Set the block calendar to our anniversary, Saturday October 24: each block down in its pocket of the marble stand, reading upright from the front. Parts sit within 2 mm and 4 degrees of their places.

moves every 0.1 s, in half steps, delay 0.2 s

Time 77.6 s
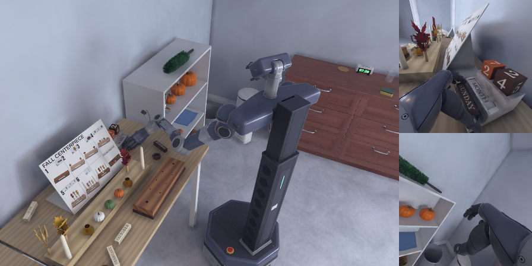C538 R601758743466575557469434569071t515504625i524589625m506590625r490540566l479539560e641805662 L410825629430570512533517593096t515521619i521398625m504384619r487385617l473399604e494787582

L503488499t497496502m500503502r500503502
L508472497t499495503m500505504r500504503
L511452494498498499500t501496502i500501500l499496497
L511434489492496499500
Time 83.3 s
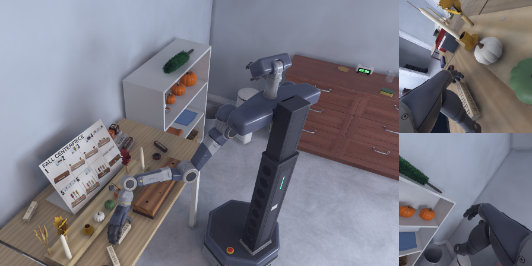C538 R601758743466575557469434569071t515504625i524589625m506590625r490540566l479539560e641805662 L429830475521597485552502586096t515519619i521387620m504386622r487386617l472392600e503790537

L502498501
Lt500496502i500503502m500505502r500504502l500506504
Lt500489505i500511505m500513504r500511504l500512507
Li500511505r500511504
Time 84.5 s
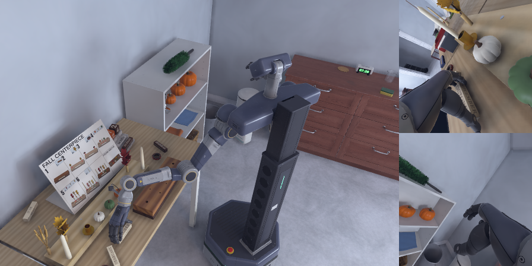C538 R601758743466575557469434569071t515504625i524589625m506590625r490540566l479539560e641805662 L429831475522596485551502586096t515515622i521407626m504395625r487397621l472406607e503790537

Lt499480504i500505500m501514501r501510502
Lt498482503i500502500m501516502
hold
Lt497482503r502511502
L503498499
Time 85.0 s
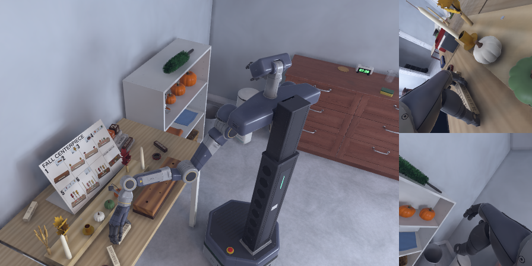C538 R601758743466575557469434569071t515504625i524589625m506590625r490540566l479539560e641805662 L429831475522596484551502586091t516508624i521412627m503393625r486395621l472404606e503790537

L503482499
L502460501497500501500
L501436507491500501500t496482503m502514501r501509502
L501422518484500502500
L499410530479500504500
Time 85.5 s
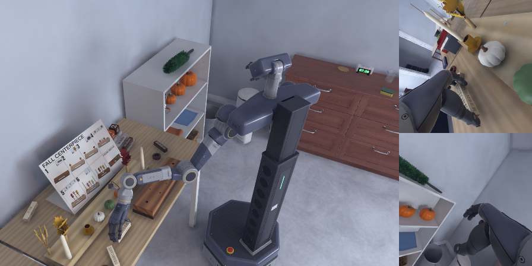C538 R601758743466575557469434569071t515504625i524589625m506590625r490540566l479539560e641805662 L429825475521596483551504586091t516509624i521412627m503393625r487396621l472404606e503790537

L496404537478500506500
L494402545477500510500
L495404554478502512500
L495410561481502514500e497502512
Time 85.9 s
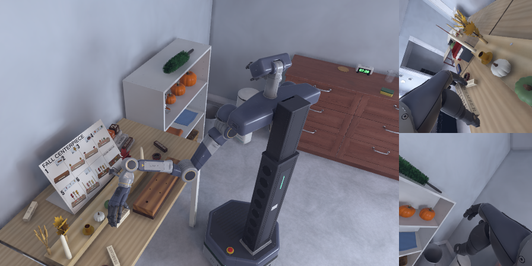C538 R601758743466575557469434569071t515504625i524589625m506590625r490540566l479539560e641805662 L428805481517593468551519584091t516509624i521412627m504393625r487396621l472404606e503791539

L492416568482502517500t496483503r502509502
L491422574485502520500
L491428581487504521500
L489434584489504521500
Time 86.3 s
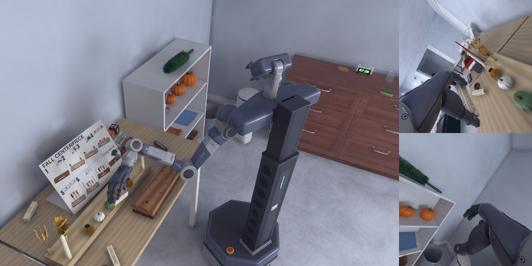C538 R601758743466575557469434569071t515504625i524589625m506590625r490540566l479539560e641805662 L425786495505589454549538579091t515509624i521412627m504393625r487395621l472404606e502792543

L488440588493504523500
L489446591495504524500
L487452594496504524500e485494526
L487460596498504525500e484492528
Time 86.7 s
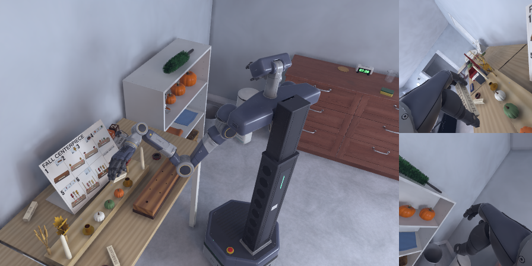C538 R601758743466575557469434569071t515504625i524589625m506590625r490540566l479539560e641805662 L422772514489585448543551574091t515509624i521412627m504393625r488395621l472404606e500792549

L489464597501506524500e484492534
L487470601503506525500e484492539
L486476602505506526500e483490541
L484482602505506524500t498484503m500514501r500509502
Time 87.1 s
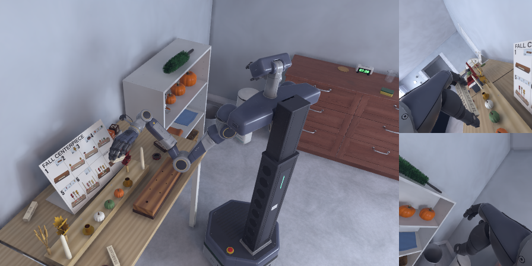C538 R601758743466575557469434569071t515504625i524589625m506590625r490540566l479539560e641805662 L418763536471580448535560572091t515509624i521412627m504393625r488395621l472404606e496791556

L484486602508506523500
L486492602511508522500
L487498601511508522500
L485506600513508521500
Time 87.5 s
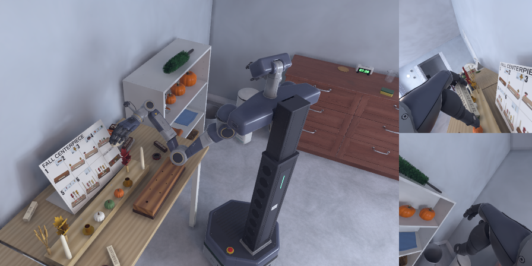C538 R601758743466575557469434569071t515504625i524589625m506590625r490540566l479539560e641805662 L413760559454576454527562574092t515510624i521412627m504394625r487396622l472404606e493789565

L484512602516508519500
L483518599516508519500e498488542
L484524597517508518500e499488540
L485532595517510516500
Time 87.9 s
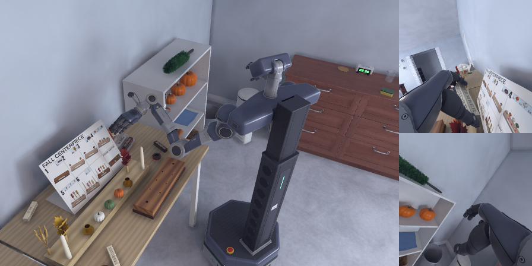C538 R601758743466575557469434569071t515504625i524589625m506590625r490540566l479539560e641805662 L409762582440572464522558578092t515510624i521412627m504394625r487396622l472404606e492787576

L486540593519510516500
L487546590520510515500
L487554585521510513500
L487564579521510511500
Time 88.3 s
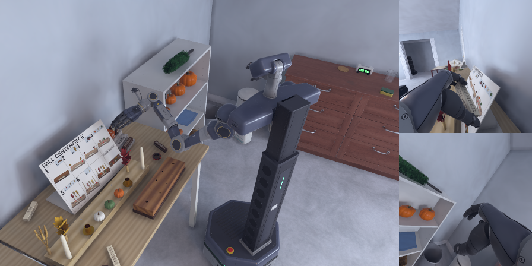C538 R601758743466575557469434569071t515504625i524589625m506590625r490540566l479539560e641805662 L405770604429567478521550584092t515510624i521412627m504394625r487396622l472404606e493785585

L488572571521510511500
L490580563524510510500
L491586555525510508500
L493590543523510507500
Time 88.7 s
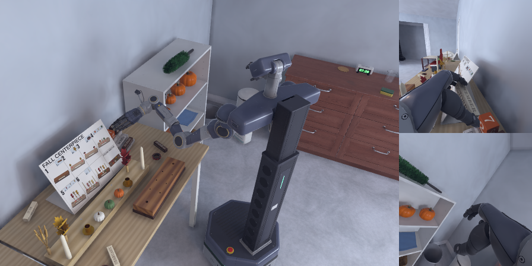C538 R601758743466575557469434569071t515504625i524589625m506590625r490540566l479539560e641805662 L401785622423563493523538590092t515510624i521412627m504394625r487396622l472404606e496785592

L495592533522510505500
L496582520520508504500
L499568513516508502500
L500550504511506500500
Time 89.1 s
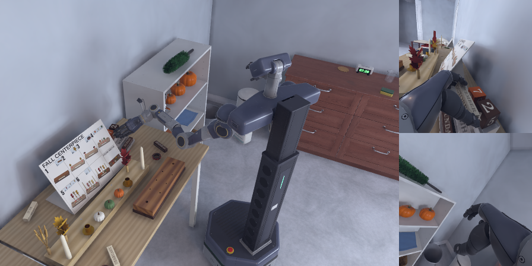C538 R601758743466575557469434569071t515504625i524589625m506590625r490540566l479539560e641805662 L399805631420559509528523593092t515510624i521412627m504394625r487396622l472404606e500788595

L502534501504502500500
L501516498
hold
hold
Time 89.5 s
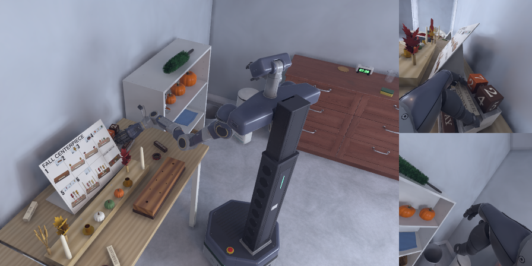C538 R601758743466575557469434569071t515504625i524589625m506590625r490540566l479539560e641805662 L399815633420558516531517594092t515510624i521412627m504394625r487396622l472404606e502790594

hold
L503500497501500498500
L503502497502498496500
L502504494502498496500
L502502496502498496500
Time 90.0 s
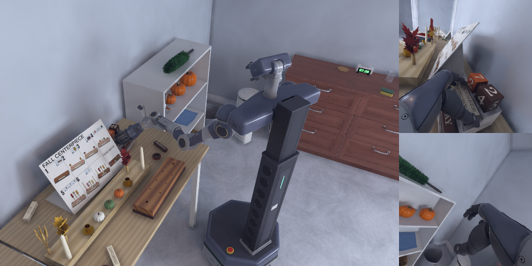C538 R601758743466575557469434569071t515504625i524589625m506590625r490540566l479539560e641805662 L399815633420558516531517594092t515510624i521412627m504394625r487396622l472404606e502790594

L502504496
L503502499
L503504499
hold
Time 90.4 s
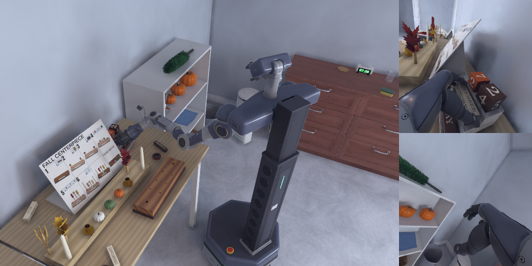C538 R601758743466575557469434569071t515504625i524589625m506590625r490540566l479539560e641805662 L399816632421560515530515594092t515510624i521412627m504394625r487396622l472404606e502790595

L501502498
hold
L501500498
hold
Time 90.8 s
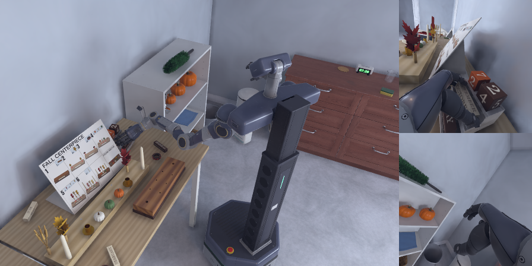C538 R601758743466575557469434569071t515504625i524589625m506590625r490540566l479539560e641805662 L399817633421560515530515594092t515510624i521412627m504394625r487396622l472404606e502790595

hold
Lt499488502m501511501r501507502
Lt500496501m500504501r500502501
Lt500501500i500499500m500499500r500499500l500499500
Lt500502499i500497501m500497499r500497500l500498499
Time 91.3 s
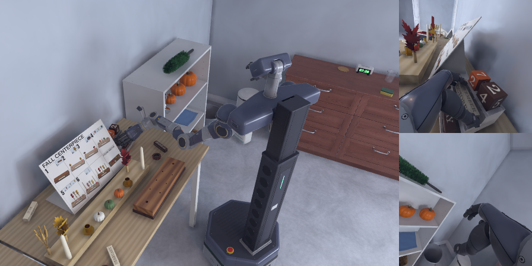C538 R601758743466575557469434569071t515504625i524589625m506590625r490540566l479539560e641805662 L399818633421560515530516594091t515510624i521412627m504394625r487396622l472404606e502789595

Lt499503498i500496500m500496498r500496499l500497499
Lt499504498i500496500m500496498r500496498l500495498
Lt500511494i500480492m500489493r501492495l499483489
Lt498512493i500475490r501491495l500485490
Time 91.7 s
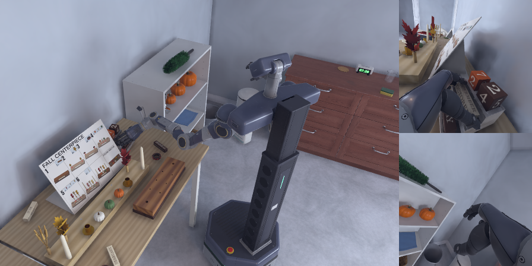C538 R601758743466575557469434569071t515504625i524589625m506590625r490540566l479539560e641805662 L399818633421560515530515594096t515513623i521409628m504391624r487393622l472403606e502789595

Lt500509495i500481492r501490494
Li500488493m500498498l500495496
L503496499l500496497
L506482496i500495497
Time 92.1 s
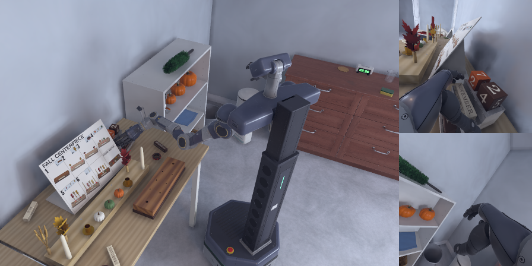C538 R601758743466575557469434569071t515504625i524589625m506590625r490540566l479539560e641805662 L399818633421560515530515594096t514524616i521388620m503381618r488384616l472387596e502789595

L513466495
L525454491
L539446488
L559450483e522530472
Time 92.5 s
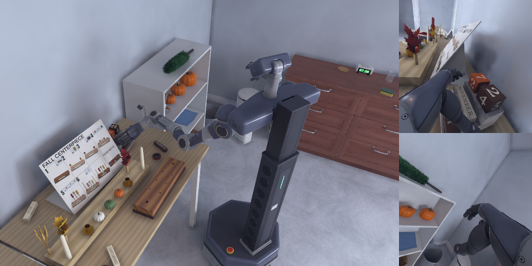C538 R601758743466575557469434569071t515504625i524589625m506590625r490540566l479539560e641805662 L401814632422560515530515594096t515525616i521382616m503381617r488380614l472385594e503791594

L574456478t500504497i500497497m501497497r500496497l499496496e531536467
L582466475e538538470
L583474476i500497498m500497498e541534474
L574478478r500499499
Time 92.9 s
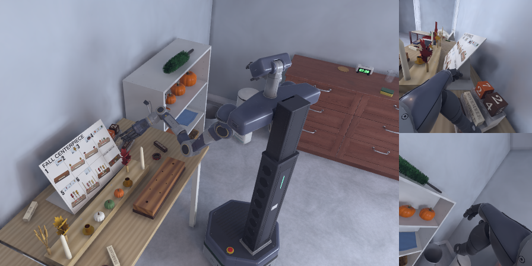C538 R601758743466575557469434569071t515504625i524589625m506590625r490540566l479539560e641805662 L413803629422560515530515594096t515526616i521381616m504380616r488380613l472385594e508798588

L559482483
L542486487
L529488492
L515492495
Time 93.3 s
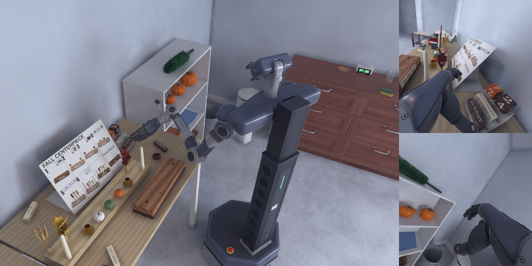C538 R601758743466575557469434569071t515504625i524589625m506590625r490540566l479539560e641805662 L429798624422560515530515594096t515529613i521378614m504377614r488377611l472383592e516804583

hold
hold
L501500498
hold
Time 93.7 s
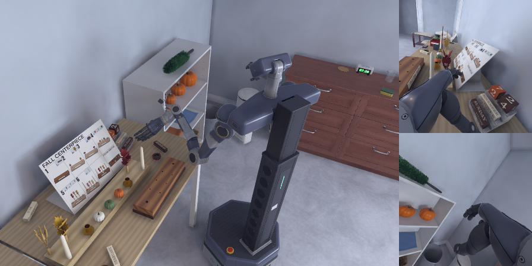C538 R601758743466575557469434569071t515504625i524589625m506590625r490540566l479539560e641805662 L432797623421560515530515594096t515529613i521378614m504377614r488377611l472383592e518805582

hold
hold
hold
hold
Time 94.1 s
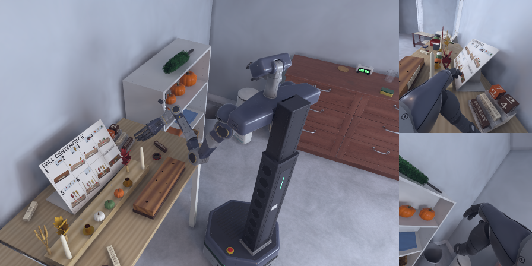C538 R601758743466575557469434569071t515504625i524589625m506590625r490540566l479539560e641805662 L432797623421560515530516594096t515529613i521378614m504377614r488377611l472383592e518805582

hold
hold
hold
hold
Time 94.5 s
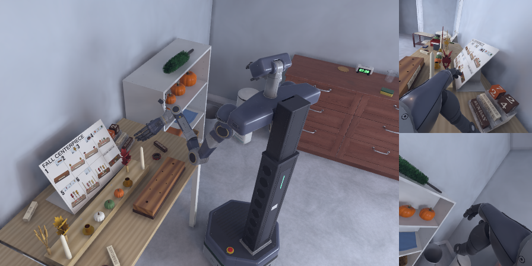C538 R601758743466575557469434569071t515504625i524589625m506590625r490540566l479539560e641805662 L432797623421560515530516594096t515529613i521378614m504377614r488377611l472383592e518805582

done
